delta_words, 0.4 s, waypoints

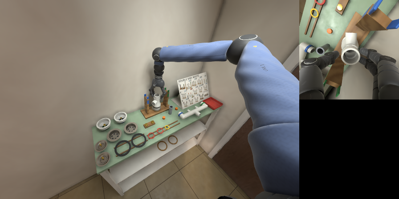R 69 534 730, 0 100 1, -84 -1 54, 59, tips 0 -41 177, 15 40 178, -15 40 178. Base. Head -8 38. Camera 715, 0 62 78, 100 0 0

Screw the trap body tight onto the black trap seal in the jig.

R left 1 up 1 away 3 ccw 46 open 1t500500500i500501500m500500500 B500500500 E501500
